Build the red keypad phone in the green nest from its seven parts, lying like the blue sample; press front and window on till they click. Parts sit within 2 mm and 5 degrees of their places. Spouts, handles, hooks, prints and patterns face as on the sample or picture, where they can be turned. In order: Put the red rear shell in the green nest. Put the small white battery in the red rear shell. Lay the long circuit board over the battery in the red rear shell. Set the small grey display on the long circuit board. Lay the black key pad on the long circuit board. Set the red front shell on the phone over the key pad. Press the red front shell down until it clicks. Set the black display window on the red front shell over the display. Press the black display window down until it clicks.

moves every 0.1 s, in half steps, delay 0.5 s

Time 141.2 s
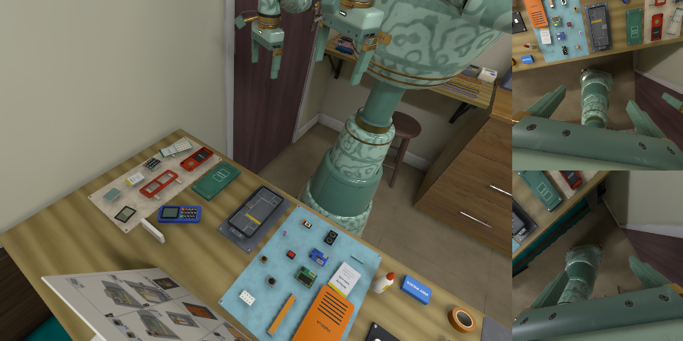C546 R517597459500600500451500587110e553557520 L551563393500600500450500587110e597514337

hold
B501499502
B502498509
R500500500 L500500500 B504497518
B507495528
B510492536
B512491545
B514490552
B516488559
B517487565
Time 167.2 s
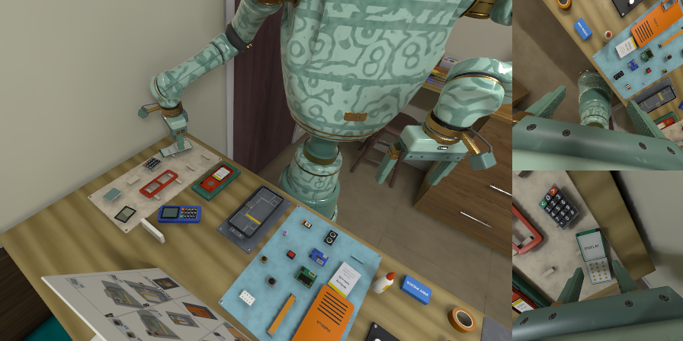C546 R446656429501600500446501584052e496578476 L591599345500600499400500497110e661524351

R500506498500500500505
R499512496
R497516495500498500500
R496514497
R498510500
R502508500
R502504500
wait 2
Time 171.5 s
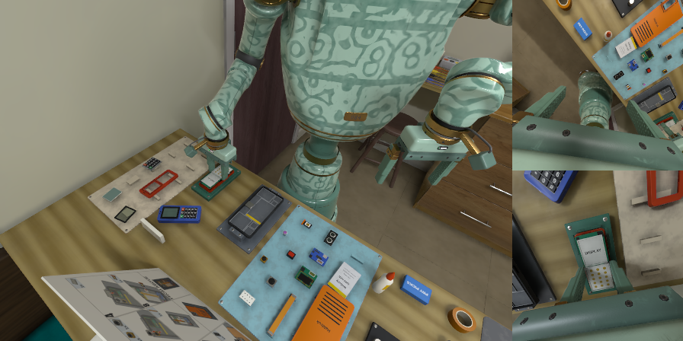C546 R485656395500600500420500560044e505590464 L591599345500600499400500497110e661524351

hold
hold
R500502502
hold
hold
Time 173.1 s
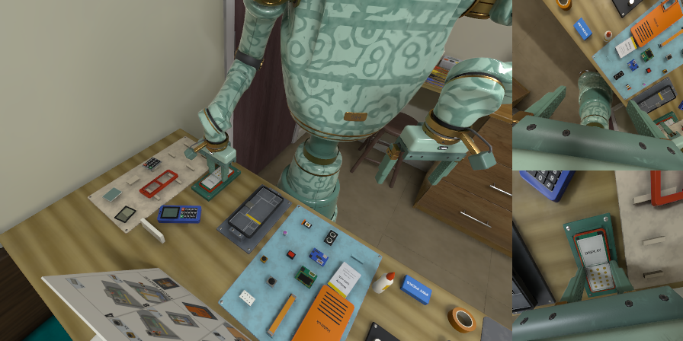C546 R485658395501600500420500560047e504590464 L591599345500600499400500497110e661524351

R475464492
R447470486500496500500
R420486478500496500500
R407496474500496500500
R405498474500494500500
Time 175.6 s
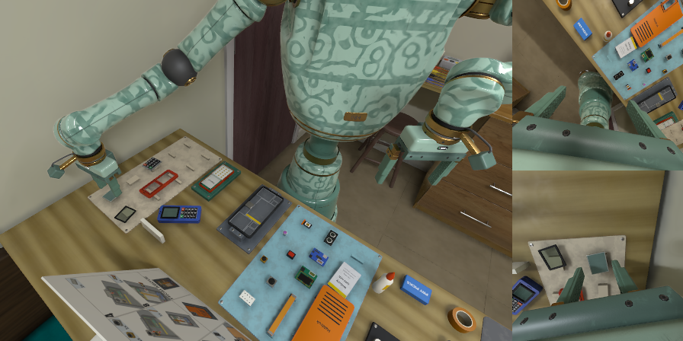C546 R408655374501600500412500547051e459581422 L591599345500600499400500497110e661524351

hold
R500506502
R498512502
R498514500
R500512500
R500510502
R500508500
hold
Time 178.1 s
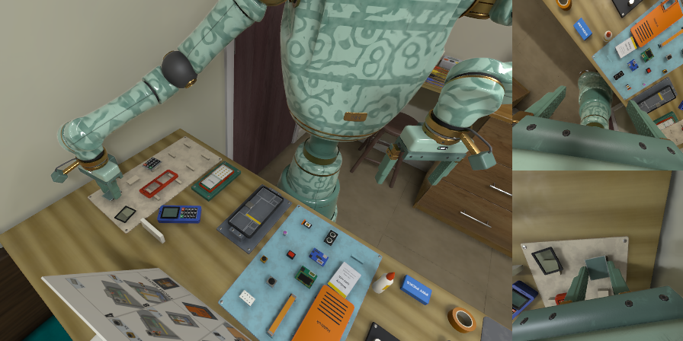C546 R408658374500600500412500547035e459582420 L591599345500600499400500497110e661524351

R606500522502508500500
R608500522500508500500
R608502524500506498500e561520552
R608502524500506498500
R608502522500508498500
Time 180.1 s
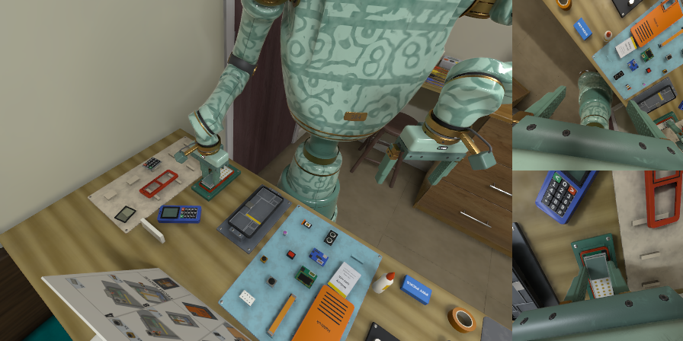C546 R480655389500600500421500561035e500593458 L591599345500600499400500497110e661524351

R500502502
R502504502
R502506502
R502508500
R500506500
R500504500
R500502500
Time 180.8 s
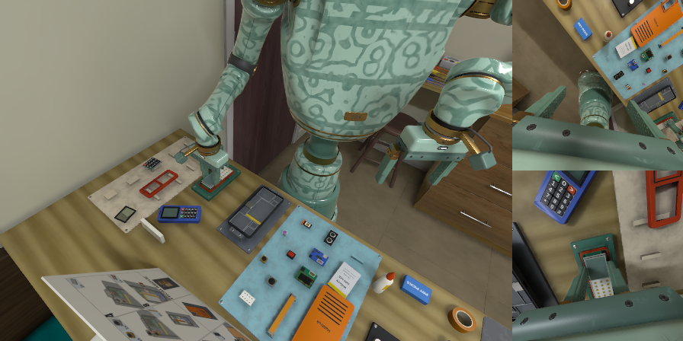C546 R480656389500600500421500561035e499593458 L591599345500600499400500497110e661524351

R500500500500500498500
hold
hold
R500500502500500500517
hold
hold
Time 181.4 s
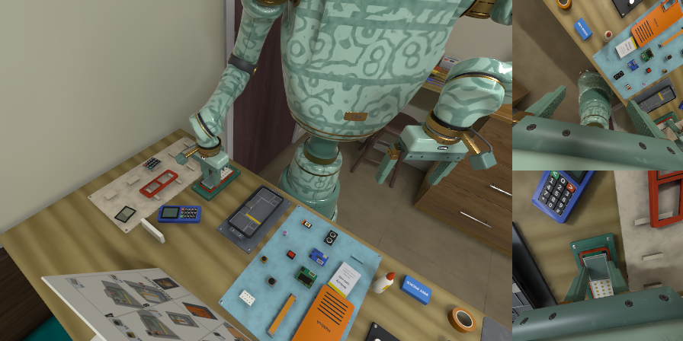C546 R480657389500600500421500561035e500593458 L591599345500600499400500497110e661524351

R500500500
R500498500
R500490500
R498480502
R485470506
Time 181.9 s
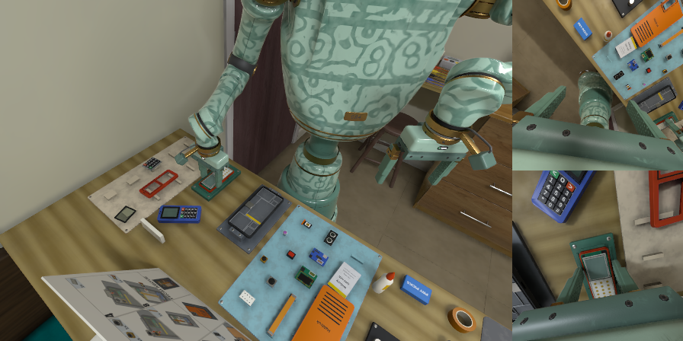C546 R480657389501600500421501561052e499593458 L591599345500600499400500497110e661524351

R468466511500498500500
R444476520500494500500
R423490527500494502500
R412498531500494502500
R412500533500492500500
R414500534500492500500e463480507
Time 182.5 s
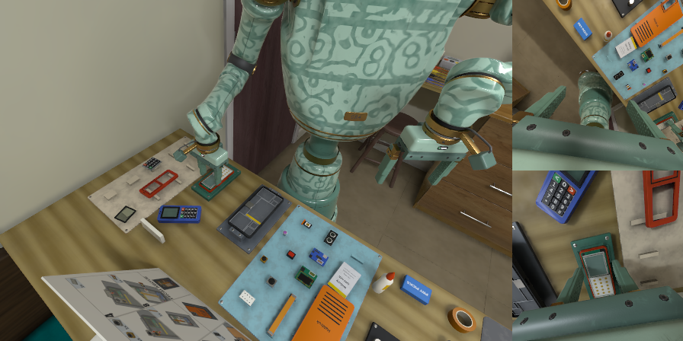C546 R479653390501600500421501561052e499592459 L591599345500600499400500497110e661524351

R414498532500492500500e467484503
R414498532500494502500
R414498532500494502500
R423500529500494502500
R436504525500494500500
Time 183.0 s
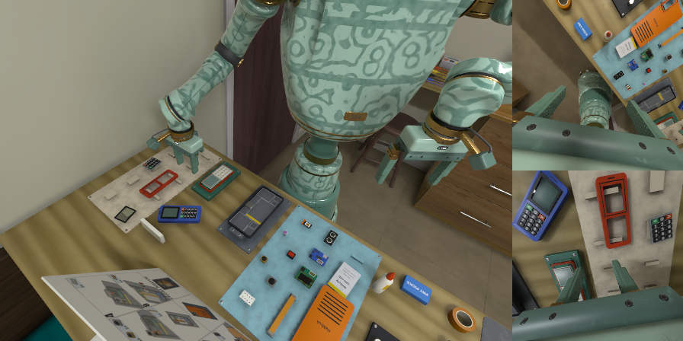C546 R459651397501600500417501556052e487586462 L591599345500600499400500497110e661524351

R455512517
R472518510500498502500
R487518504
R498514502
R502508500
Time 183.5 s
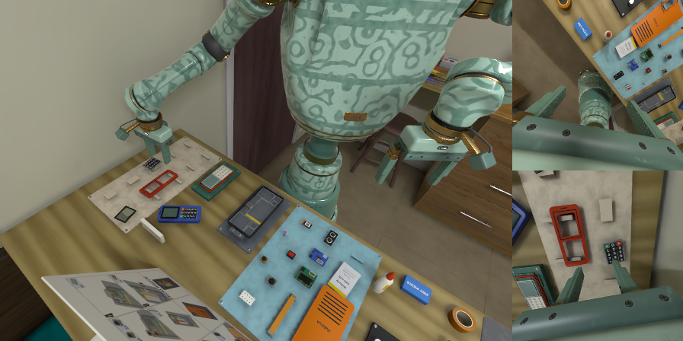C546 R436650405500600500414500551052e478582462 L591599345500600499400500497110e661524351

hold
R500500500
hold
hold
hold
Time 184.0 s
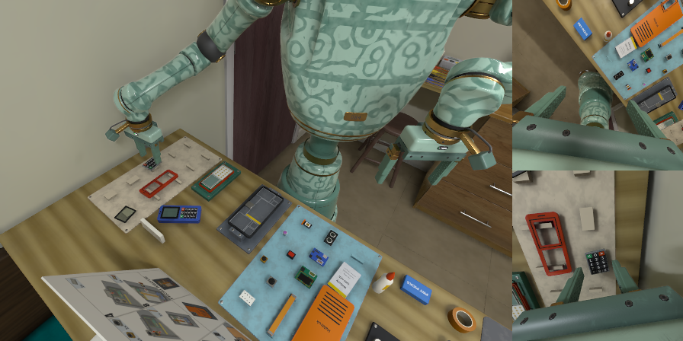C546 R429655407500600500413500549052e476582460 L591599345500600499400500497110e661524351

hold
R500508500
R498516500
R498518498
R498516498
R500514500
R502508500
hold
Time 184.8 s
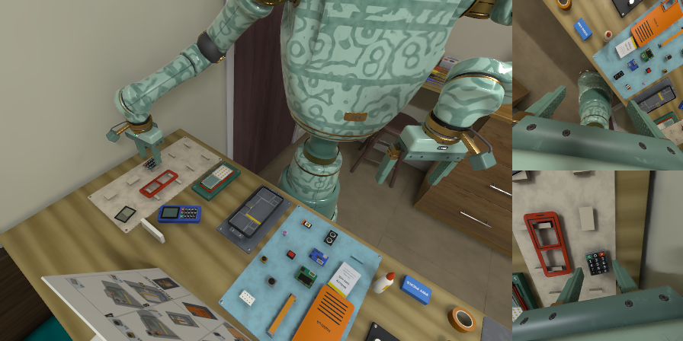C546 R429656407500600500413500549052e476582460 L591599345500600499400500497110e661524351

hold
R500500502
hold
R500500500502500500485
hold
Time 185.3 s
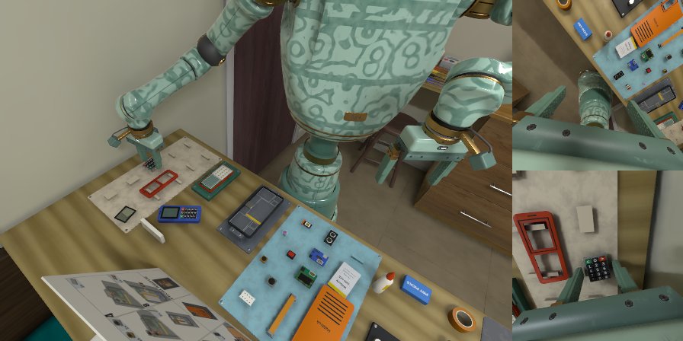C546 R428660407500600500413500549052e476583458 L591599345500600499400500497110e661524351

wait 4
R500488500e504500503
R502476500e503496509
R512462500e503490519
R527454498e506488525
R558466493500504500500e524496528
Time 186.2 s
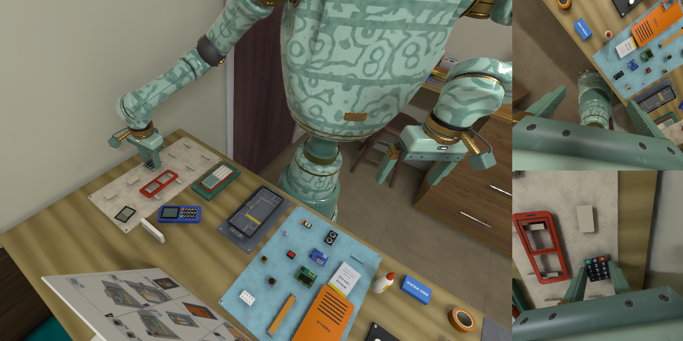C546 R428660407500600501413499549039e476584458 L591599345500600499400500497110e661524351

R589484489500506500500e543506527
R601496487500508498500e551510522
R603500487500508498500e554512518
R603502485500508500500e556514515
R603502485500506500500e557514511
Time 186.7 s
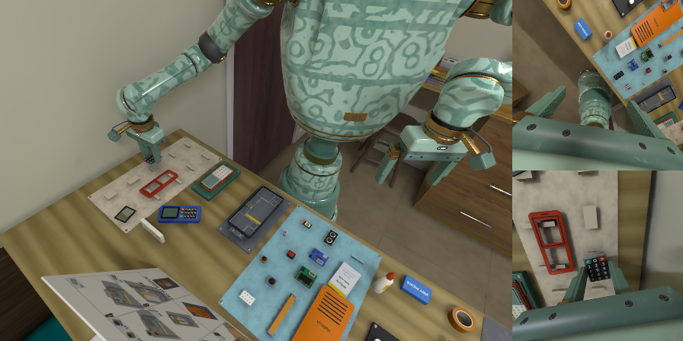C546 R431653407499600500413499549039e477582461 L591599345500600499400500497110e661524351

R603500485500506498500e560514507
R601500487500508498500
R591500487500508498500
R578502490500506500500
R558510493
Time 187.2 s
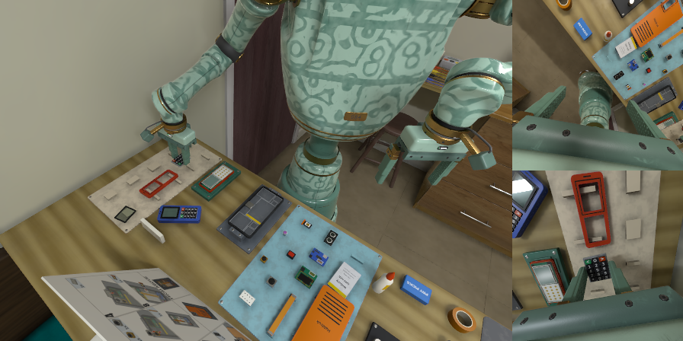C546 R457651403499600500416499555039e490585467 L591599345500600499400500497110e661524351

R539516496500502498500
R519518497
R506514499
R502508500
R500504502
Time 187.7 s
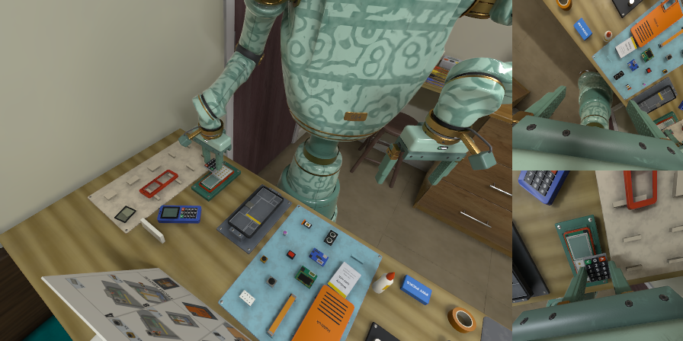C546 R482651400499600500420499560039e506588468 L591599345500600499400500497110e661524351

hold
hold
hold
hold
hold
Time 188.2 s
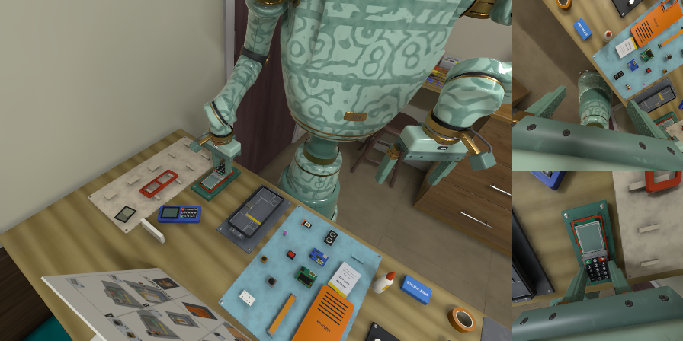C546 R488654399500600501421500561039e509588467 L591599345500600499400500497110e661524351

R500506500
R500512498
R500510498
R500508500
R500506500
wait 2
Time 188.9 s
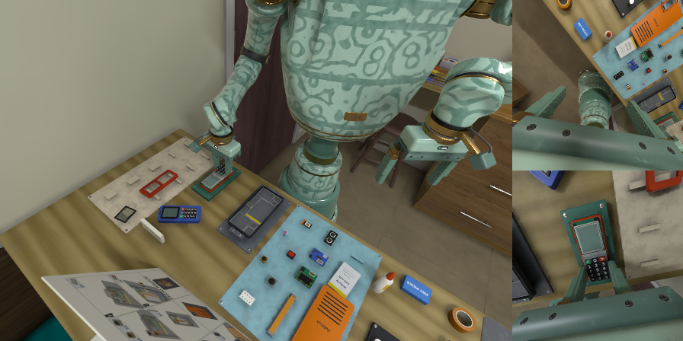C546 R488655399500600501421500561039e509588467 L591599345500600499400500497110e661524351

R500500500
hold
hold
R500500500500500500520
hold
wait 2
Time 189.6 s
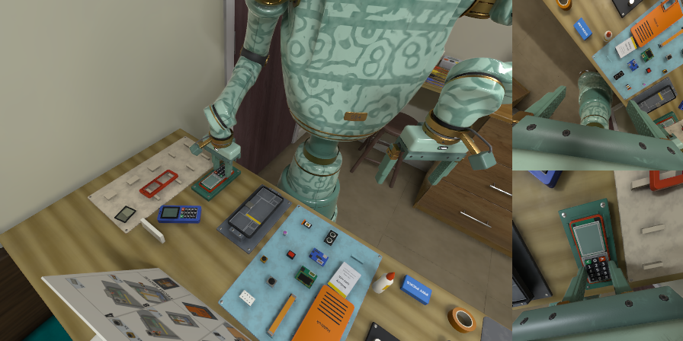C546 R488657399500600501421500561039e509589467 L591599345500600499400500497110e661524351

R500494500
R500482502
R488472498
R471468494498500500500
R447474486497498495500
R420486480495498493500
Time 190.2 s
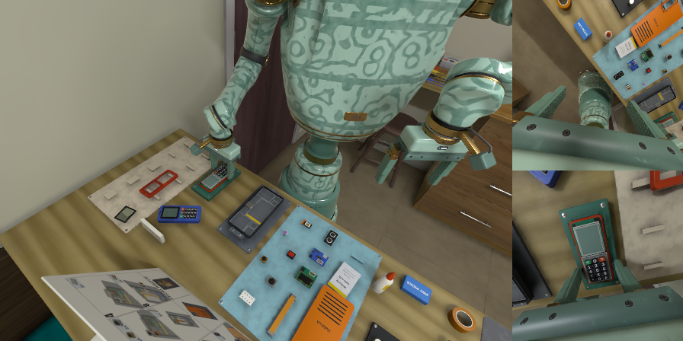C546 R488657399500600501420500561059e509589467 L591599345500600499400500497110e661524351

R403496475493498493500
R401500475493498493500e434504468
R403498475495498493500e437502462
R403498475495498493500e435498462
R407498476493498493500e439496462
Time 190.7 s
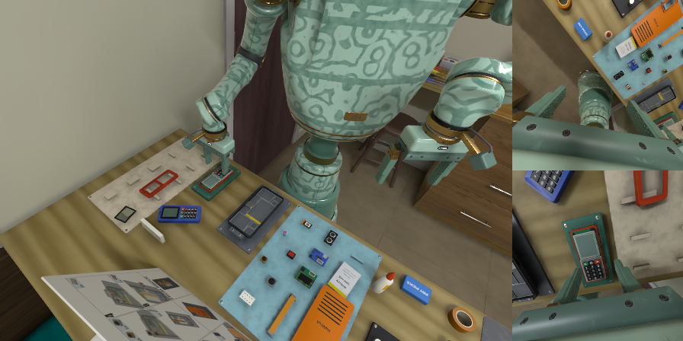C546 R482651398502600499420502560059e504589466 L591599345500600499400500497110e661524351

R416500479493500495500e449496462
R436506484496500497500
R459516490498500498500
R479520495
R492518499
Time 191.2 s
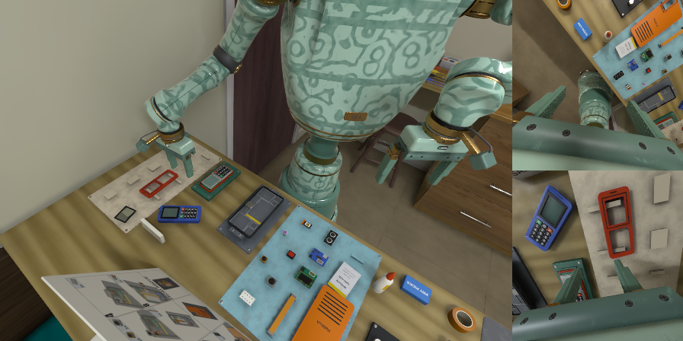C546 R455651391509599494420511558059e486589457 L591599345500600499400500497110e661524351

R500512502
hold
R502502500
R500500500
hold
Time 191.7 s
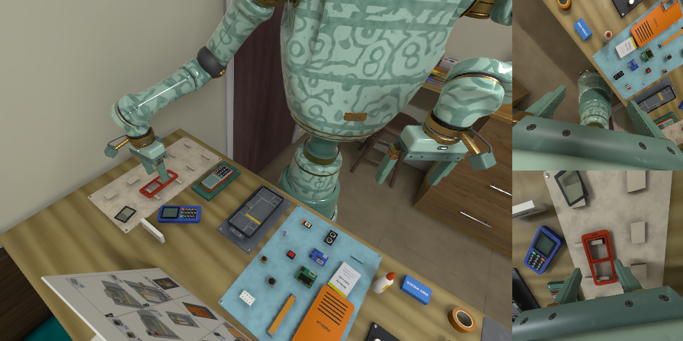C546 R440653387513599491420516558059e477589448 L591599345500600499400500497110e661524351

hold
hold
hold
R500508502
R497518504
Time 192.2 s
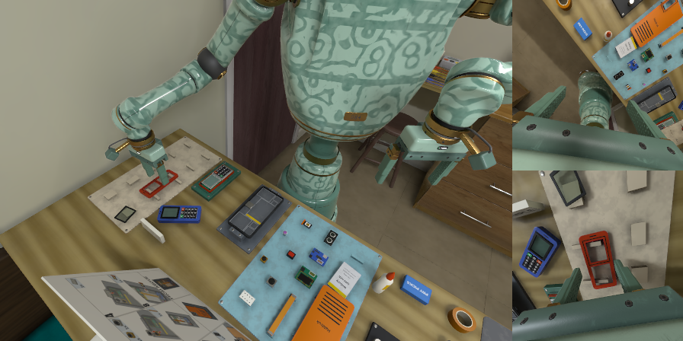C546 R440655387513599491420515558059e477589448 L591599345500600499400500497110e661524351

R498520502
R500518500500500498500
R502514498
R502508498
R502504500
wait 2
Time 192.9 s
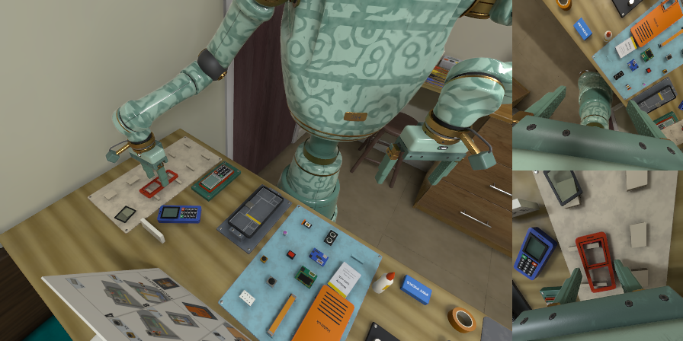C546 R439658387513599491420515558059e477590447 L591599345500600499400500497110e661524351

hold
R500500500500500500490
hold
hold
hold
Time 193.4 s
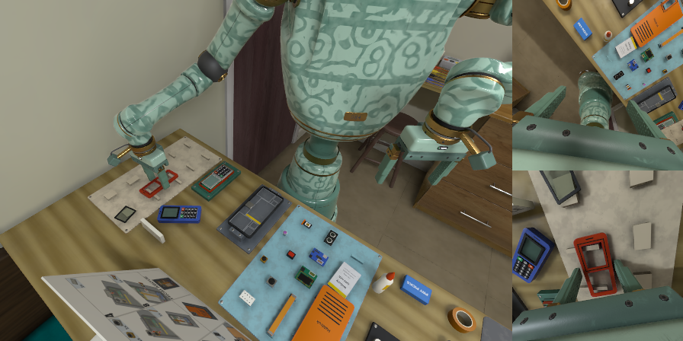C546 R439661387513599491420516558059e478590446 L591599345500600499400500497110e661524351

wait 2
R500488502
R502476502
R506460501500500502500
R518452503502500502500e505494523
R547462507503502505500e524500530
R579480514505502507500e545504539
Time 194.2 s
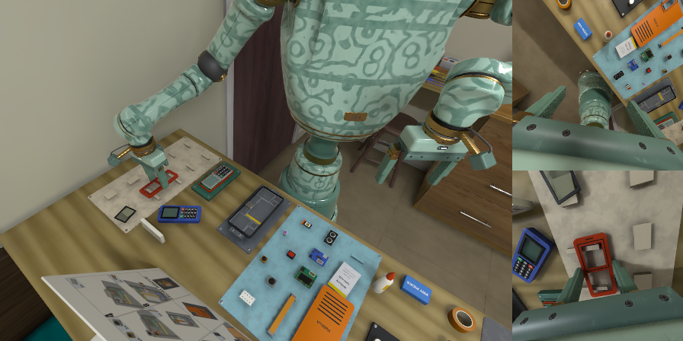C546 R439661387513599491420516558051e478590446 L591599345500600499400500497110e661524351

R595492516505502507500e555506539
R597498515505502507500e558506533
R595502514507500507500e558506529
R593502516507500507500e561506525
R587500513505502507500
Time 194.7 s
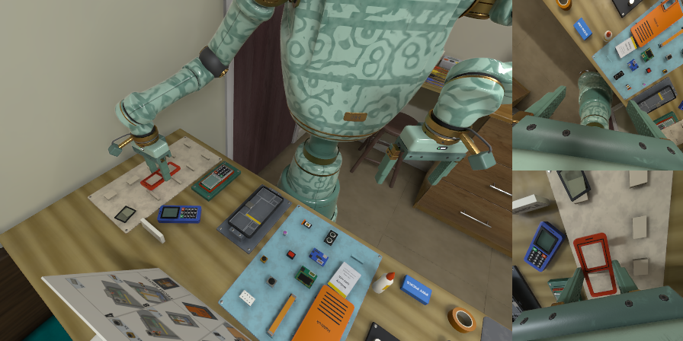C546 R444651388511599492420514558051e479589451 L591599345500600499400500497110e661524351

R575500511503502505500
R555506508504500503500
R537510508504500503500
R521512505
R510512501
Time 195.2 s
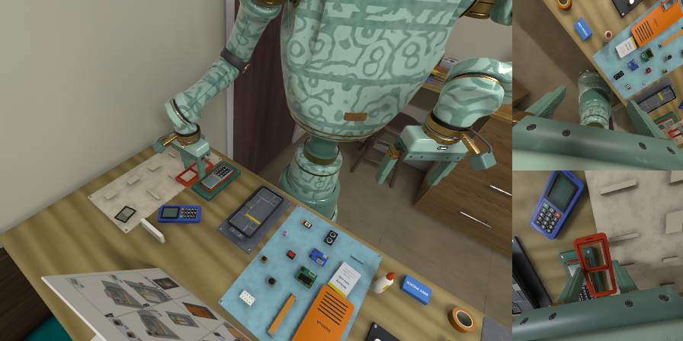C546 R470650392503600497420504560051e495591460 L591599345500600499400500497110e661524351

hold
R500502500
R500502500
hold
hold
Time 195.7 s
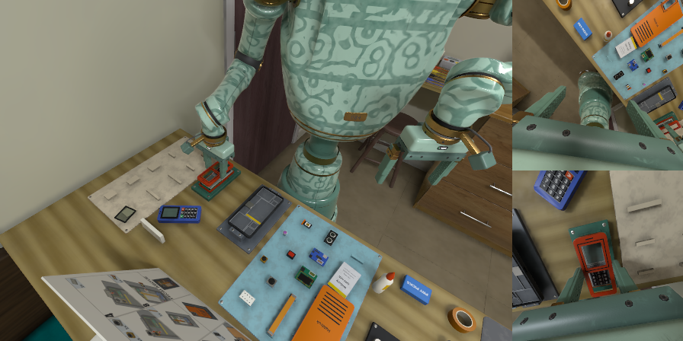C546 R483652394500600500421500561051e504591463 L591599345500600499400500497110e661524351

hold
hold
R500506500
R500514500
R500514500
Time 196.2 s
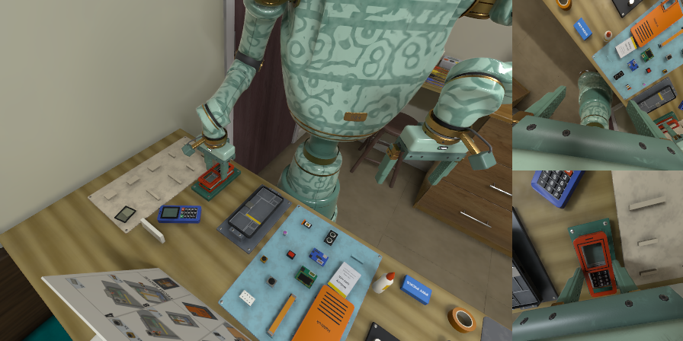C546 R484653394500600500420500561051e504591463 L591599345500600499400500497110e661524351

R500512500
R500510500
R500508500
R500506500
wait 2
R500500500
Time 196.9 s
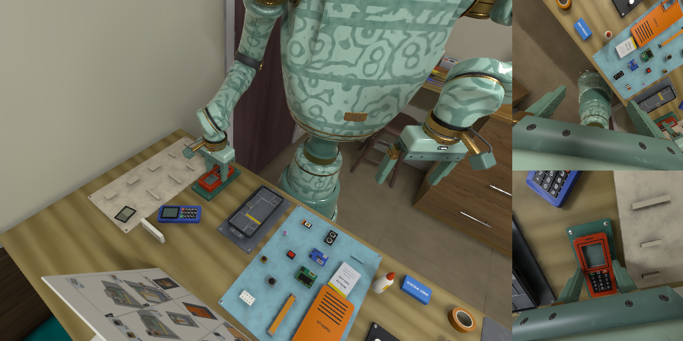C546 R484656394500600500420500561051e504591463 L591599345500600499400500497110e661524351

hold
hold
R500500502500500500505
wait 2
R500500500
R500494500
R500486500
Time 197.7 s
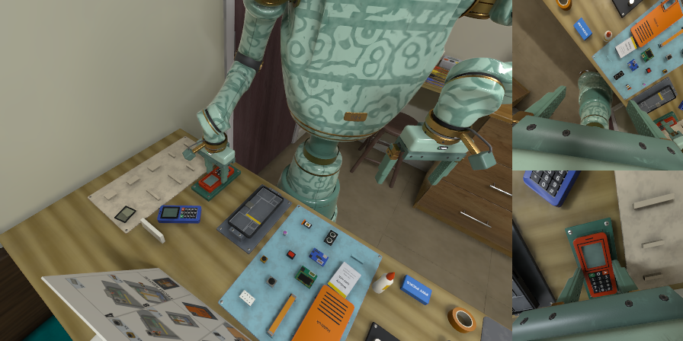C546 R484657394500600500420500561051e504591462 L591599345500600499400500497110e661524351

R500484500
hold
hold
hold
R500500500500500500486
hold
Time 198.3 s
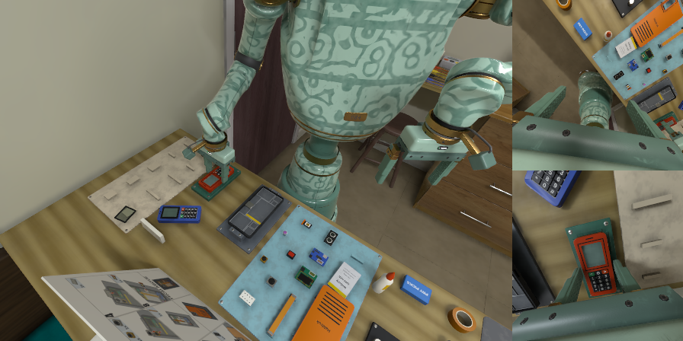C546 R484656394500600500420500561056e504591463 L591599345500600499400500497110e661524351

hold
hold
R500502500
R500508500
R500512500
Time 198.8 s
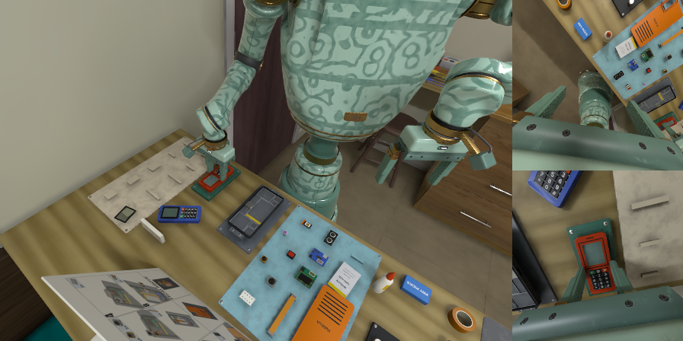C546 R484655394500600500420500561042e504591463 L591599345500600499400500497110e661524351

R500516500
R500522500
R500526500
R500528500
hold
R500524502
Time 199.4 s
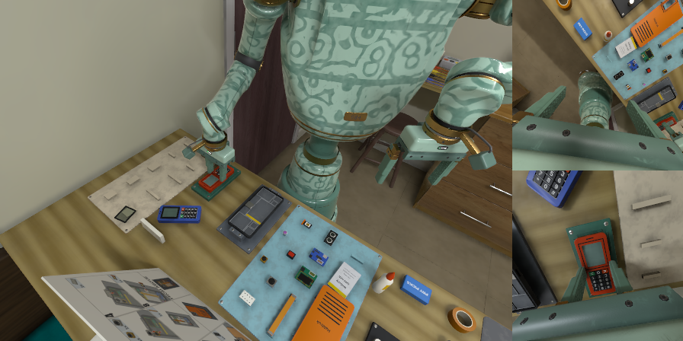C546 R484656394500600500420500561042e504591463 L591599345500600499400500497110e661524351

R500512502
R500504502
R500494500
R500490500
hold
hold
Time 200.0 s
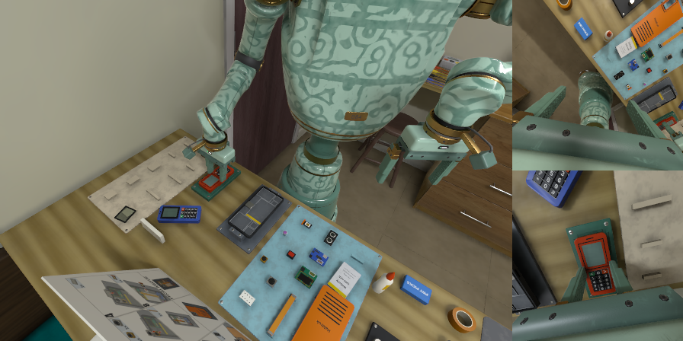C546 R484656394500600500420500560042e504591462 L592599345500600499400500497110e661524351

hold
R498490500500500500508
R494480497
R477478489500498500500
R459480476500494500500
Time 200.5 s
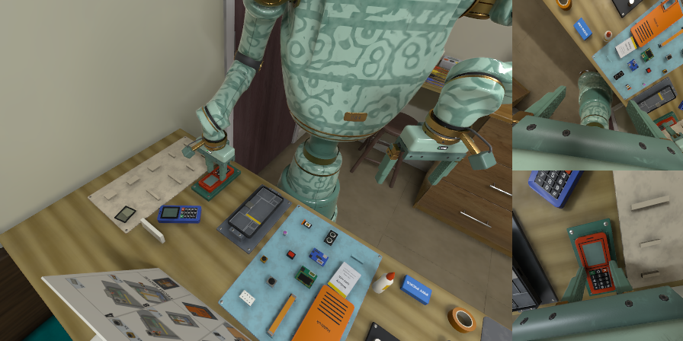C546 R484655394500600500420500561042e504591463 L591599345500600499400500497110e661524351

R437488460500492500500
R420496452500492500500
R415500449500490500500
R417500449500490500500
R417498449498490500500e444500439
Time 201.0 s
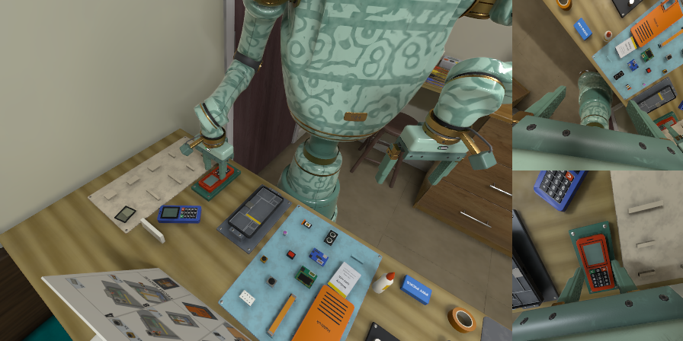C546 R482652393500600500420500560050e503591462 L591599345500600499400500497110e661524351

R415498449498490500500e449498438
R415498449500490500500
R415498449500490502500
R417498449498490502500
R418500451498490502500
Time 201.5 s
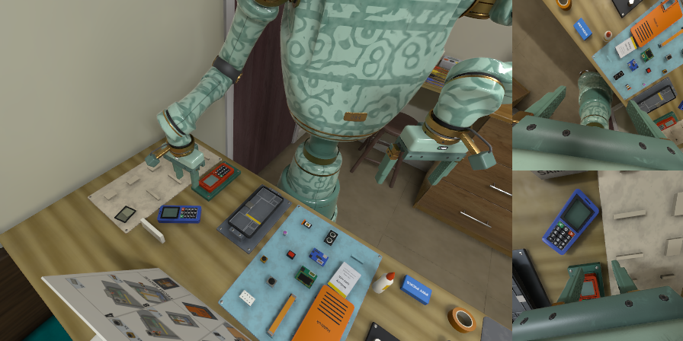C546 R461651380500600501415500553050e486594448 L591599345500600499400500497110e661524351

R426502456500492502500
R437506462500494502500
R457516473500494500500
R480524487
R493524495
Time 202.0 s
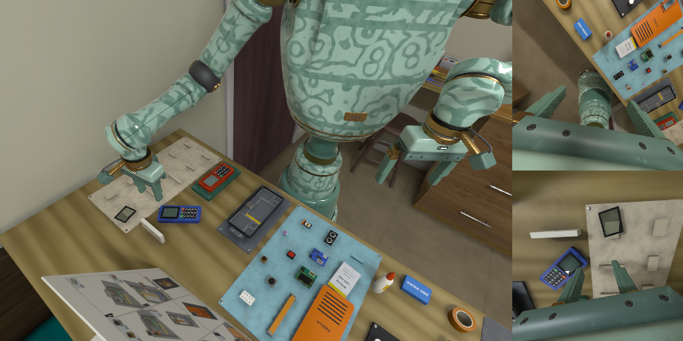C546 R438650366501600500411501545050e472591430 L591599345500600499400500497110e661524351

R498516498
R502508500
R502504500
hold
hold
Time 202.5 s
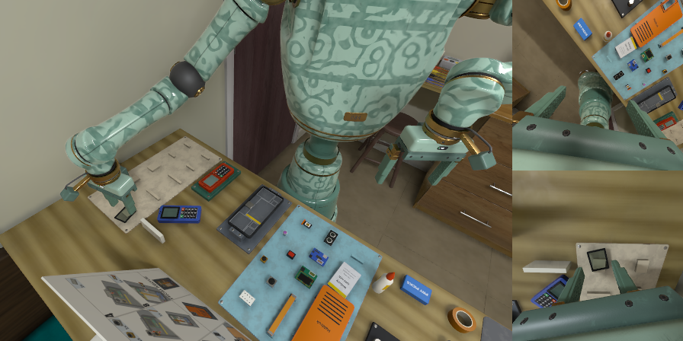C546 R423654357501600501408501540050e465586415 L591599345500600499400500497110e661524351

hold
hold
hold
R500506502
R500512502
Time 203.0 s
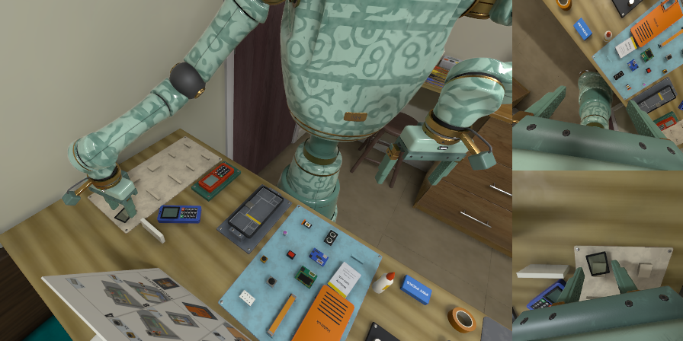C546 R423656357500600500408500540050e465586414 L591599345500600499400500497110e661524351

R498514500
R498514500
R500510500
R502508502
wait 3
R500500500500500502485
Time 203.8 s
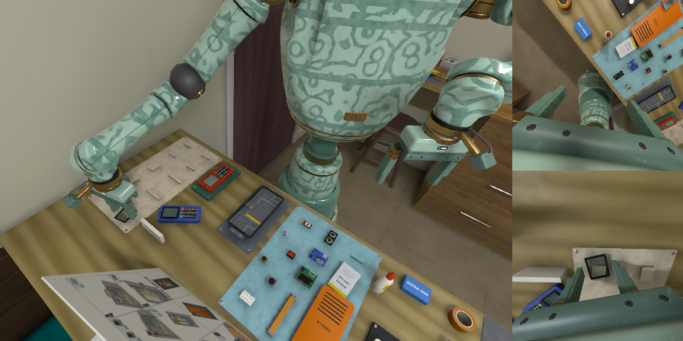C546 R423659357500600500408500540050e465586413 L591599345500600499400500497110e661524351

hold
hold
hold
hold
hold
R500488500
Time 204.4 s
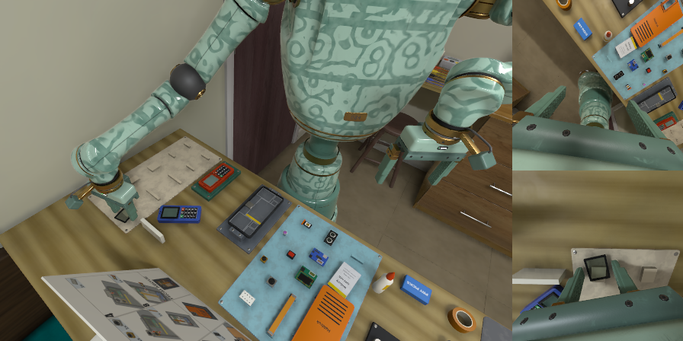C546 R423660357500600500408500540048e465587413 L591599345500600499400500497110e661524351

R502476502
R505462505
R517454511500502500500
R543464525500506500500
R569480539500510498500e537526562
R582492547500510498500
R584498549500510500500
